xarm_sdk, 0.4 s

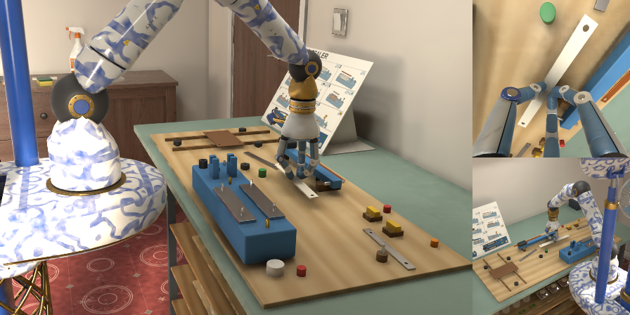R 539 -12 49, 0 0 -100, 100 -7 0, 8, tips 0 -18 147, 4 6 146, -9 7 144. Base. Camera 18 -1032 470, 32 89 -32, 94 -33 2
arm.set_servo_cartesian([539.0, -12.2, 48.7, -179.8, 0.0, 85.9])
arm.set_gripper_position(49)
arm.move_thumb(0.0, -17.5, 147.2)
arm.move_index(3.7, 6.5, 145.7)
arm.move_middle(-9.0, 6.8, 144.2)
base.move(0.0, 0.0, 0.0)

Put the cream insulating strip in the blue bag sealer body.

arm.set_servo_cartesian([486.8, -60.4, 109.1, -179.6, -0.2, 86.7])
arm.set_gripper_position(0)
arm.move_thumb(0.0, -7.1, 142.7)
arm.move_index(-4.3, -2.9, 139.2)
arm.move_middle(-2.8, 1.8, 140.5)
base.move(0.0, -0.1, 0.0)
